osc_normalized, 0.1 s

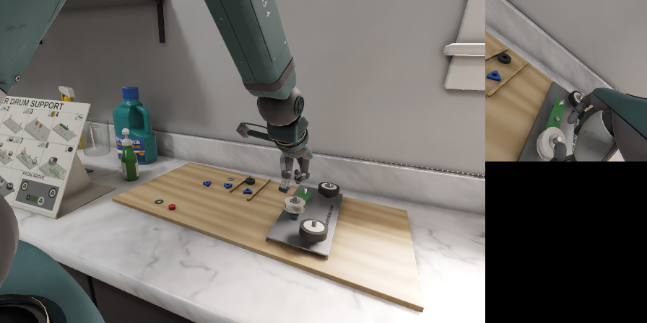R 597 -8 103, 1 0 -100, 100 -4 1, 21, tips 17 22 106, 17 73 108, 6 43 74. Base. Camera 83 -232 362, 76 55 -34, 59 -80 3

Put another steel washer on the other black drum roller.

[-0.037, 0.089, 0.009, -0.002, 0.005, 0.041, 0.55, 0.000, 0.000, 0.000, 0.000, 0.000, 0.000, 0.000, 0.000, 0.000, 0.000, 0.000, 0.000]
